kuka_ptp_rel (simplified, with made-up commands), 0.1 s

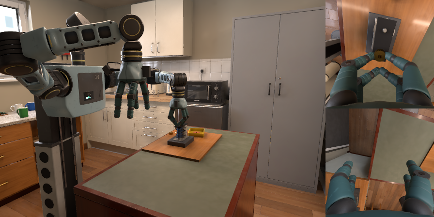R joints 128 59 -113 90 -71 101 119, 482 -339 1144, 0 0 -100, 0 100 0, 112, tips 19 -66 131, 19 66 131, -19 66 131, -19 -66 131. L joints 93 32 -93 87 -88 89 52, 519 126 988, 0 0 -100, 100 -5 0, 16, tips 19 16 130, 19 -16 131, -19 -5 126, -19 5 126. Torso joints 719. Base. Camera 730 -904 1253, -27 95 -18, 96 27 -1

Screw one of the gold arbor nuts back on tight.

L: PTP_REL {A1 -0.12, A2 0.79, A3 0.13, A4 1.23, A5 -0.21, A6 0.05, A7 -11.69}
L: GRIP(1.6)
